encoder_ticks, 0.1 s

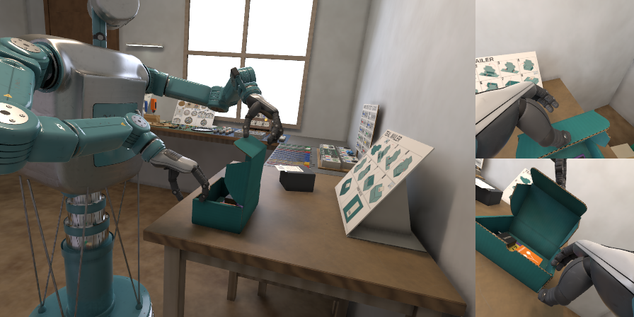R joints 69 45 -90 133 9 -81 96, 457 -109 878, 23 17 -96, 97 -1 23, 52, tips 15 13 124, 22 80 125, 4 81 125. L joints 85 27 -66 93 61 -64 78, 598 6 1041, -5 -60 -79, -100 -2 9, 52, tips 15 -13 124, 21 -80 126, 4 -80 125. Torso joints 274. Base. Camera 746 -730 1152, -26 94 -23, 96 28 8
2834,2559,1025,3563,2155,1128,3139,52,15,13,124,22,80,125,4,81,125,3019,2356,1293,3101,2745,1321,2938,52,15,-13,124,21,-80,126,4,-80,125,274,0,0,2048

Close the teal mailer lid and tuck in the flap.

2831,2559,1023,3555,2167,1138,3139,50,14,14,124,22,80,125,4,75,126,3028,2322,1263,3064,2751,1321,2923,52,15,-14,125,21,-80,126,4,-81,125,274,0,0,2048
